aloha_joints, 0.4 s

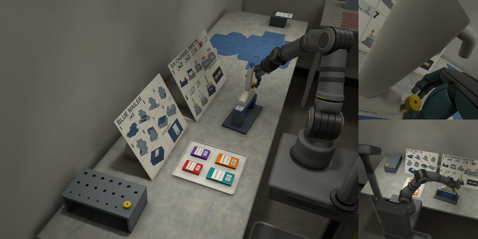R joints 80 24 27 111 13 13 -35, 362 -367 150, 0 0 -100, 82 -58 0, 30, tips 12 18 104, 20 60 105, 5 60 105. Torso joints 573. Base. Camera 172 975 991, 30 -72 -63, -92 -39 2
[1.403, 0.419, 0.474, 1.940, 0.234, 0.228, -0.617, 0.37, 0.012, 0.018, 0.104, 0.020, 0.060, 0.105, 0.005, 0.060, 0.105, 0.573, 0.000, 0.000, 0.000]

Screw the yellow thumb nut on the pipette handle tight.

[1.646, 0.556, 0.716, 1.841, 0.213, 0.396, -0.971, 0.38, 0.013, 0.018, 0.104, 0.020, 0.060, 0.106, 0.006, 0.061, 0.105, 0.573, 0.000, 0.000, 0.000]
